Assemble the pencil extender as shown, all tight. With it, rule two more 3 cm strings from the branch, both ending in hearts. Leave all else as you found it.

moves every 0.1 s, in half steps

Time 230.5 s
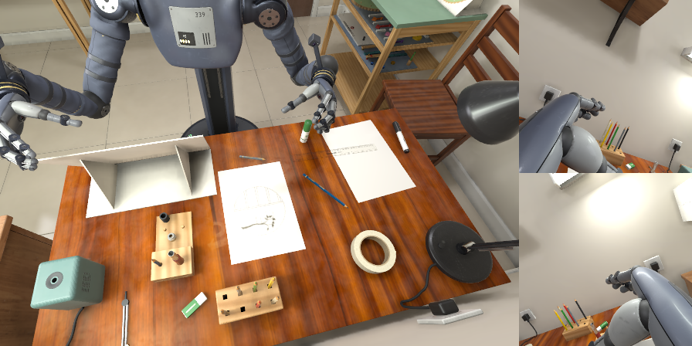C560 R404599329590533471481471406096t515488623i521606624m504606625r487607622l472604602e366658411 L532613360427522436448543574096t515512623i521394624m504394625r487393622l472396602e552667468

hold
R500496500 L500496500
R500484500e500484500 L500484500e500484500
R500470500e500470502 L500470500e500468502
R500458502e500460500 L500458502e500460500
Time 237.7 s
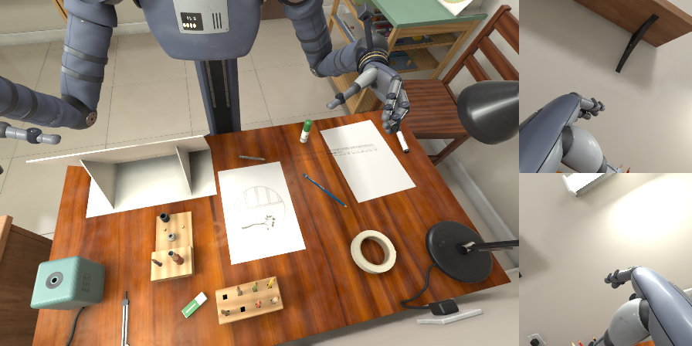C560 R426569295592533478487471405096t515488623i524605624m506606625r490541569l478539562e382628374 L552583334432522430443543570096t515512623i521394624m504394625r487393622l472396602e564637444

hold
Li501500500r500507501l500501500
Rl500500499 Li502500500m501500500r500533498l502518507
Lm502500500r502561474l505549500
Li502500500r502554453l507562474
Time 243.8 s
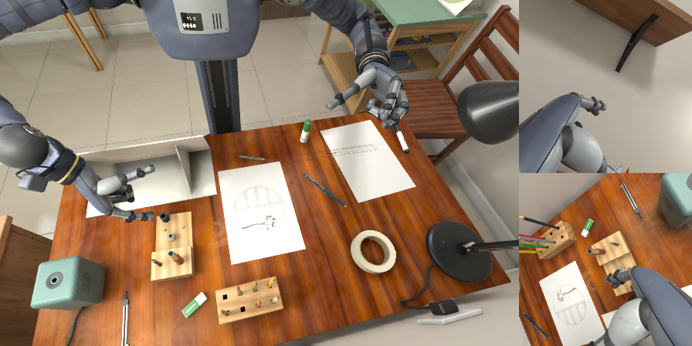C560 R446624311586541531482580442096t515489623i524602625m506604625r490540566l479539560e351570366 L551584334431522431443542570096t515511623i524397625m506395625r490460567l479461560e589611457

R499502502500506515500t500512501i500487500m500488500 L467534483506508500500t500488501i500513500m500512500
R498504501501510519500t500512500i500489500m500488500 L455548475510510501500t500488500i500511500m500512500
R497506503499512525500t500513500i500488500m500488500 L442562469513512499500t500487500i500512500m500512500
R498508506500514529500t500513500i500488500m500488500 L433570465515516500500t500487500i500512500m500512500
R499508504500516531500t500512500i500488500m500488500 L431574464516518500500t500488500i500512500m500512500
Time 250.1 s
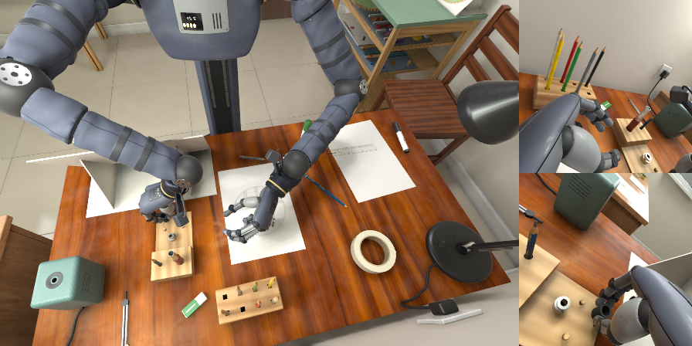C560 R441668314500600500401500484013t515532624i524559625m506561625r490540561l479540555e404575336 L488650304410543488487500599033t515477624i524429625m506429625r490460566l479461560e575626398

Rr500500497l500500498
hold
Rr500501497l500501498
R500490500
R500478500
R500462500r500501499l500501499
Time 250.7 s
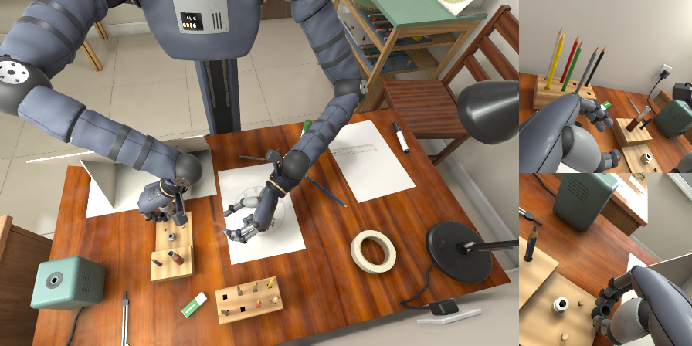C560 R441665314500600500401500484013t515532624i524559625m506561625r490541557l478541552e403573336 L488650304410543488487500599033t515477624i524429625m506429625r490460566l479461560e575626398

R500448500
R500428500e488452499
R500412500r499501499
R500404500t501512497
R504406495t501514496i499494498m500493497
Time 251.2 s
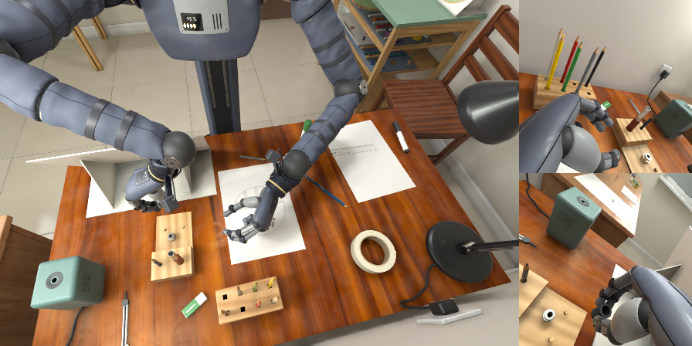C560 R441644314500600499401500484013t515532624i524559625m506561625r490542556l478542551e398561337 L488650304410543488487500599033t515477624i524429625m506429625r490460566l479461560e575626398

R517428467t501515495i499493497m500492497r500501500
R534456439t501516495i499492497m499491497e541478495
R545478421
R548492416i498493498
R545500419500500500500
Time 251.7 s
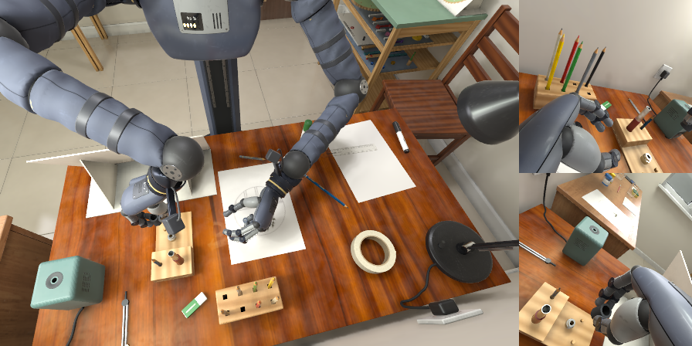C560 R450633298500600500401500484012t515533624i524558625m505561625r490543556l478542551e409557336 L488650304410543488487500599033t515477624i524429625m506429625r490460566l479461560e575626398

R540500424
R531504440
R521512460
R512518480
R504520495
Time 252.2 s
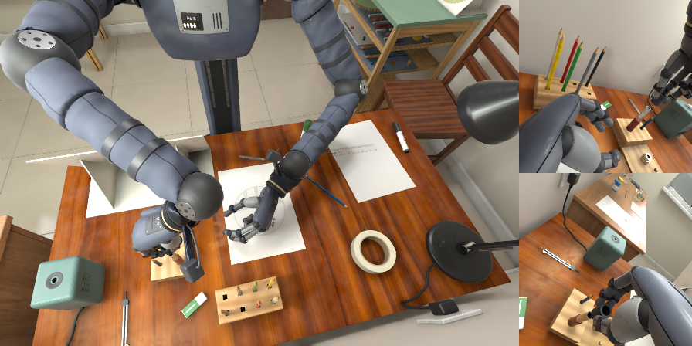C560 R457635284500600501401500484012t515533624i524558625m505561625r490543556l478542551e423563335 L488650304410543488487500599033t515477624i524429625m506429625r490460566l479461560e575626398

hold
hold
R500500500
hold
hold
R499504498
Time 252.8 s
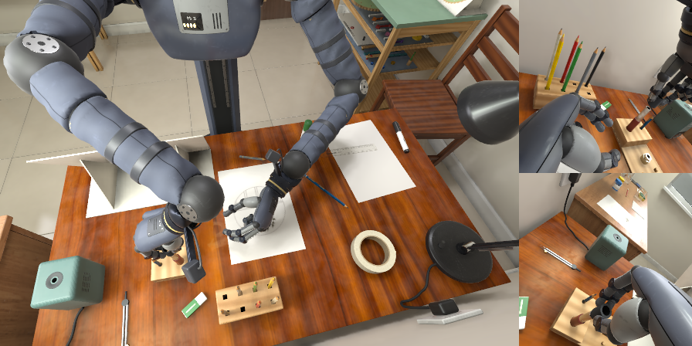C560 R457637284500600500401500484012t515533624i524558625m505561625r490543556l478542551e423564335 L488650304410543488487500599033t515477624i524429625m506429625r490460566l479461560e575626398

R497508497
R498510499
R500510500e506502500
R500508500e506500500
R500504500e502500501
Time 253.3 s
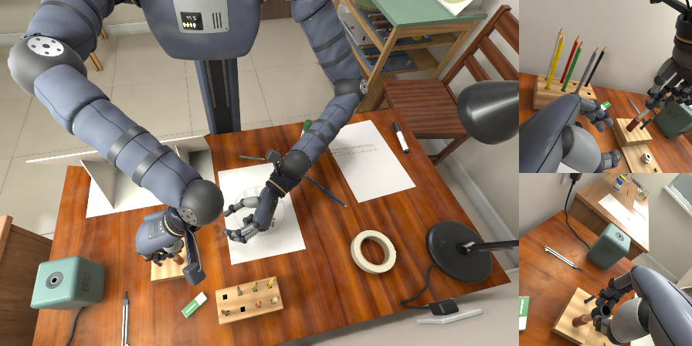C560 R457639283500600500401500484012t515533624i524558625m505561625r490543556l478542551e424565335 L488650304410543488487500599033t515477624i524429625m506429625r490460566l479461560e575626398

R500504500
R500504500
R500504500t500515495
R499506502
R499506502
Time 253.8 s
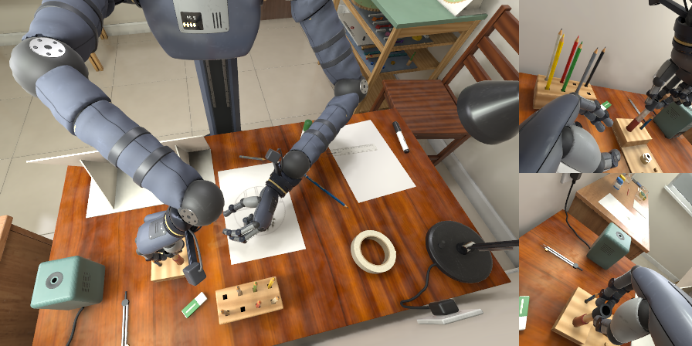C560 R457640283500600500401500484012t515532624i524558625m505561625r490543556l478542551e424565335 L488650304410543488487500599033t515477624i524429625m506429625r490460566l479461560e575626398

R500508500
R500514500
R500516500
R499512498
R500510500
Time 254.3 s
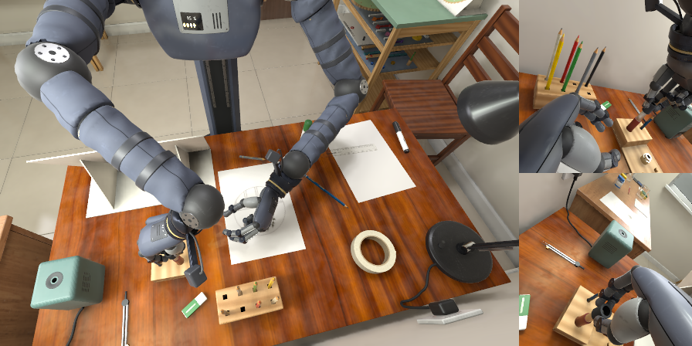C560 R457643283500600500401500484012t514532624i524558625m505561626r490543556l478542551e424567335 L488650304410543488487500599033t515477624i524429625m506429625r490460566l479461560e575626398

R499510502
R500510500
R500512500
R500512500
R500510500
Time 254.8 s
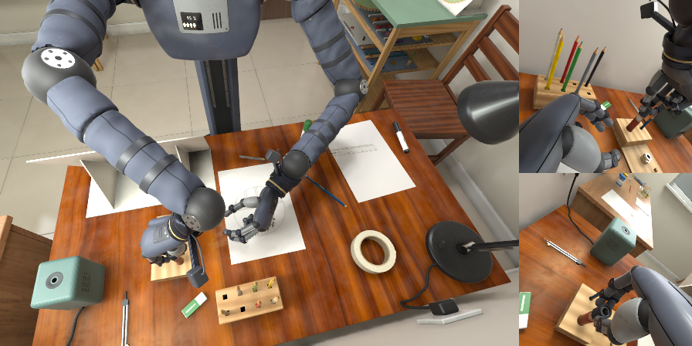C560 R457646283500600500401500484012t514532624i524558625m505561626r490543556l478542551e425569336 L488650304410543488487500599033t515477624i524429625m506429625r490460566l479461560e575626398

R500510500
R499510502
R499512502
R500512500
R500510500
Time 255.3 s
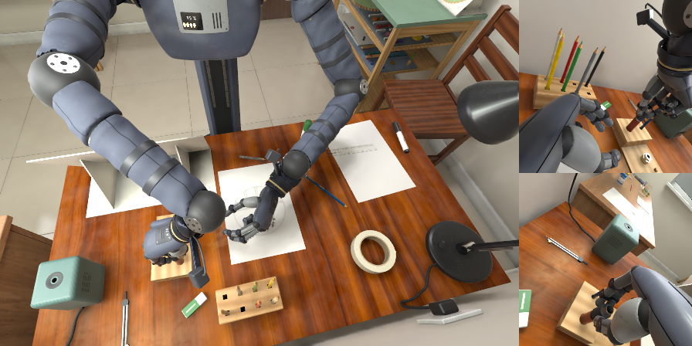C560 R457649283500600500401500484012t514532624i524558625m505561626r490543556l478542551e426571336 L488650304410543488487500599033t515477624i524429625m506429625r490460566l479461560e575626398

R500510500
R500510500
R500508500
hold
hold
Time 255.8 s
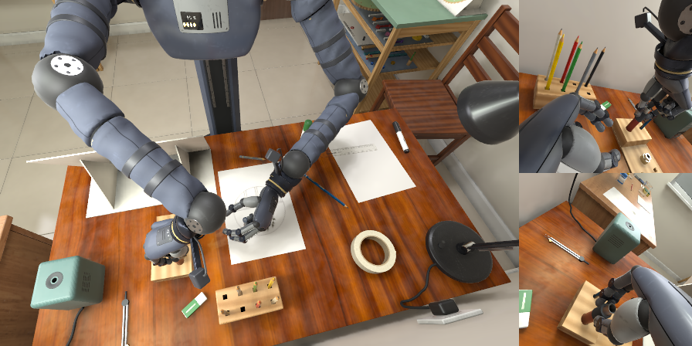C560 R457650283500600500401500484012t514532624i524558625m505561625r490543556l478542551e426572336 L488650304410543488487500599033t515477624i524429625m506429625r490460566l479461560e575626398

R500510500
R499514502t503525491i498489496m500487494
R499518502t504533485i497485493m500483491
R499524502t504533484i497485493
R499526502t504534484i497485493m499482491
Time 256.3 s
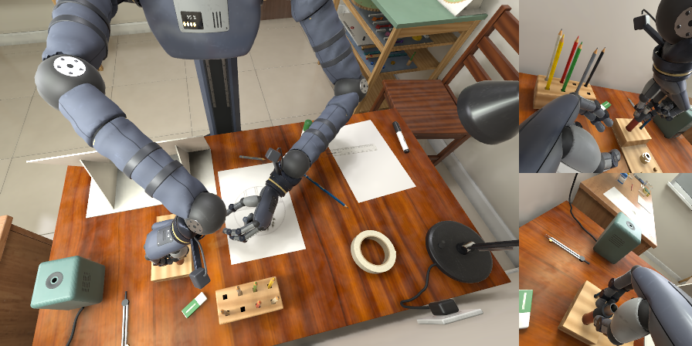C560 R457651283499600499401499484011t515533624i523556624m506561624r490543556l478542551e426573336 L488650304410543488487500599033t515477624i524429625m506429625r490460566l479461560e575626398

R499528502t505534484i497484494m499483493
R499528502
R499526502
hold
hold
hold
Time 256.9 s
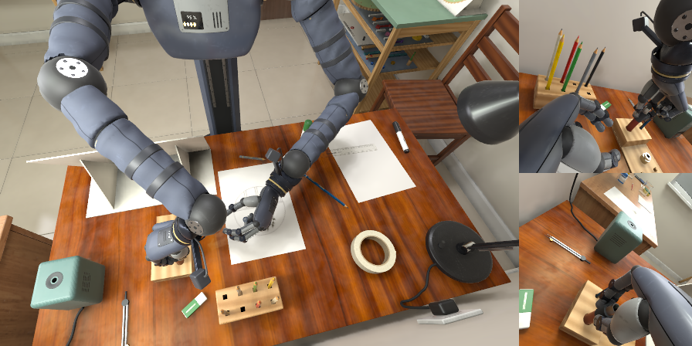C560 R457652283499600499401499484010t515533624i522555625m507561625r490543556l478542551e427574336 L488650304410543488487500599033t515477624i524429625m506429625r490460566l479461560e575626398

R499516504t502518494i499492497m499491497
R499508504t499500500i500500501m500499500
R499504502t500499500i500502500m500501500
R500498500t500498500i500503500m500503500e502492499
R499488502t500498500i500504500m500504500
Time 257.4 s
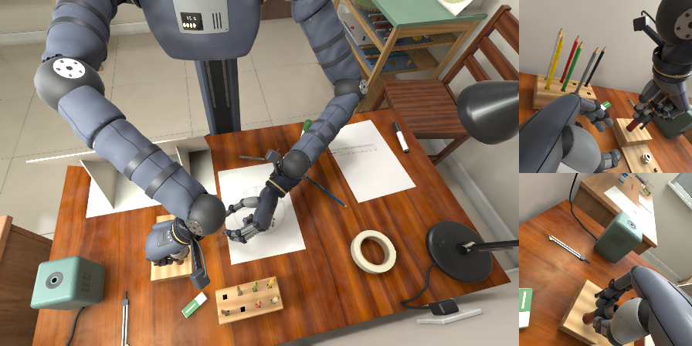C560 R457652283500600500401500484015t515530624i523558625m506563625r490543556l478542551e426573336 L488650304410543488487500599033t515477624i524429625m506429625r490460566l479461560e575626398

R501474502t500493500i500511500m500508500r500499502l500499501
R500454500t500485500i500518500m500515500r500500504l501497503
R498440499500498500500t500479500i501524500m500521500r500498506l500499503
R494452500500486500500t500475500i501526500m500525500r500499503l501499505
R488472499502472501500t500477500i501526500m500526500r500500502
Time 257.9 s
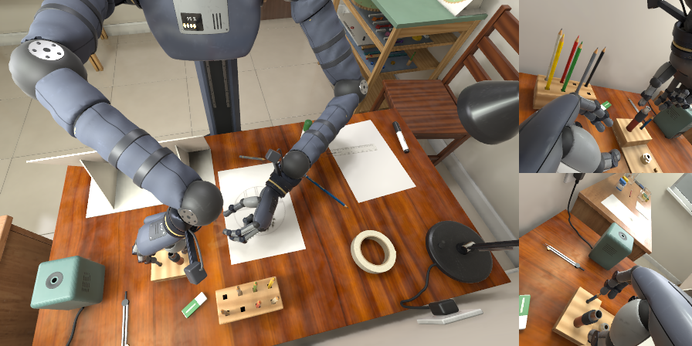C560 R456640283500600500402500480062t515509624i523585626m507587626r490541561l478540555e422565335 L488650304410543488487500599033t515477624i524429625m506429625r490460566l479461560e575626398

R484488498502466501500t500480499m500519500r500500502l501499504e461472499
R482496497500464500500t500487498e461474499
R484500500500464500500i500505499r500500502
R484500498500466500500r500500502l500500501
R484502498500466500500e454504502
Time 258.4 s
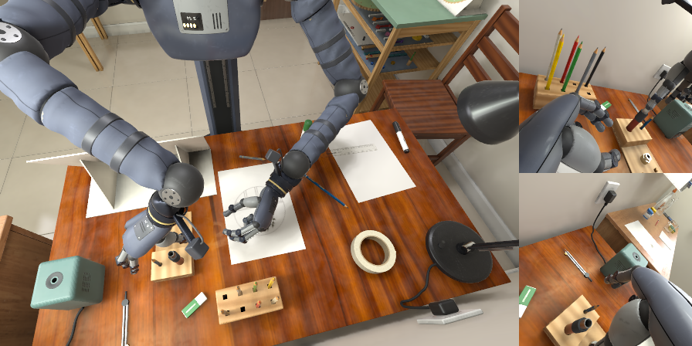C560 R452639283499600500414499448096t515488623i524605625m507606626r490541564l479539559e411559335 L488650304410543488487500599033t515477624i524429625m506429625r490460566l479461560e575626398

R484500498500466500500r500499501
R484500498501466498500r500499501
R482500497501466498500
R482500499500464500500
R484500498500466500500
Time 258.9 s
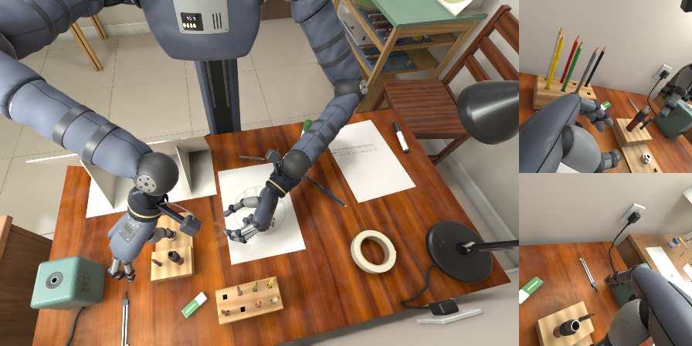C560 R447639282500600500437500423096t515488623i524604625m507606626r490540566l479539559e398558337 L488650304410543488487500599033t515477624i524429625m506429625r490460566l479461560e575626398

R486502498500470500500
R488506499500474500500
R492514500500482500500
R496518499500490500500
R498512499
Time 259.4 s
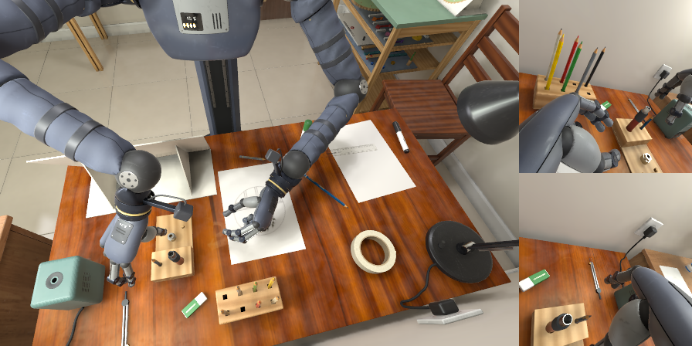C560 R445641282499600500454500411096t515488623i524604625m507606626r490540566l479539559e392559338 L488650304410543488487500599033t515477624i524429625m506429625r490460566l479461560e575626398

hold
hold
hold
Ri498502499m499494500
Ri496502499m498470495
Ri493502499m499447475
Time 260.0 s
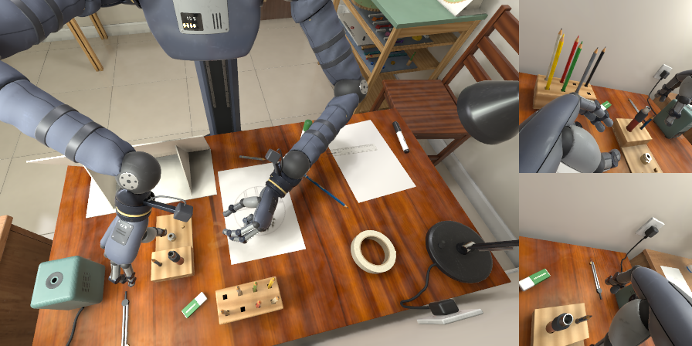C560 R444642281499600500454500411092t515488623i521604625m505585623r490540566l479539559e391559338 L488650304410543488487500599033t515477624i524429625m506429625r490460566l479461560e575626398

Ri493502499m500449459
Ri497502499m500471458
Ri498501499m500491477
Rm501498489
Rm501499495
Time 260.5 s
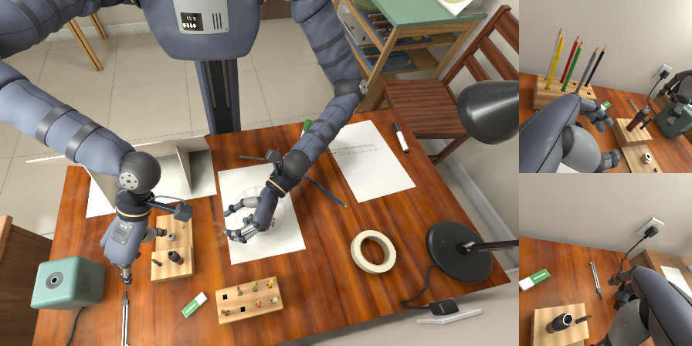C560 R444642281499600500454500411072t515488623i516605623m506544577r490540566l479539559e391559338 L488650304410543488487500599033t515477624i524429625m506429625r490460566l479461560e575626398

hold
hold
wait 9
Rt500504501i499496501
Rt500516502i499483502
Rt500517502i500482502
